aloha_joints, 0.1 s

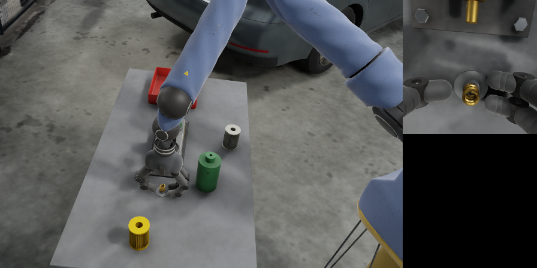R joints -44 130 16 115 -47 11 -13, 645 -490 7, 1 0 -100, -90 43 -1, 38, tips 0 -32 159, 15 28 160, -15 29 160. Torso joints 596. Base. Camera 926 240 928, -36 -67 -65, -91 39 10
[-0.771, 2.273, 0.283, 2.008, -0.824, 0.187, -0.229, 0.25, 0.000, -0.032, 0.159, 0.015, 0.028, 0.160, -0.015, 0.029, 0.160, 0.596, 0.000, 0.000, 0.000]

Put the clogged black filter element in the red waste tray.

[-0.734, 2.274, 0.279, 2.017, -0.843, 0.208, -0.227, 0.27, 0.000, -0.033, 0.159, 0.015, 0.030, 0.160, -0.015, 0.031, 0.160, 0.596, 0.000, 0.000, 0.000]
